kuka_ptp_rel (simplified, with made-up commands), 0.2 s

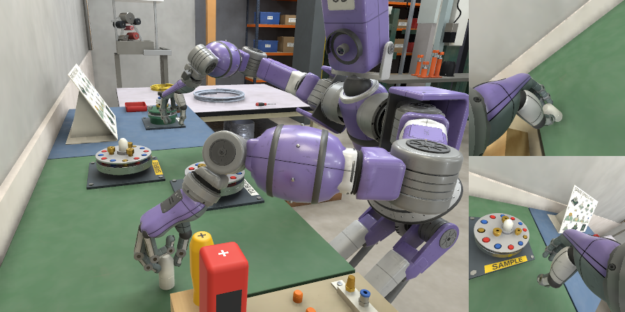R joints 153 57 -109 105 -110 93 -91, 556 -318 151, 0 0 -100, 70 -72 0, 38, tips 15 20 124, 24 74 126, 6 74 125, -10 40 66. L joints 124 53 -89 85 69 -61 38, 658 279 54, 0 0 -100, -100 0 0, 19, tips 14 -28 124, 25 -63 125, 6 -63 125, -10 -40 61. Torso joints 330. Base. Camera 702 799 436, -28 -90 -34, -96 29 2

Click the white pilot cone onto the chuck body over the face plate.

L: PTP_REL {A1 0.97, A2 -0.13, A3 0.55, A4 0.62, A5 0.35, A6 -1.55, A7 0.26}
L: GRIP(4.4)
L: SET_thumb({thumb_x 0.4, thumb_y -0.9, thumb_z -0.6})
L: SET_index({index_x -0.5, index_y 1.9, index_z -0.2})
L: SET_ring({ring_x 0.0, ring_y -1.0, ring_z -2.6})
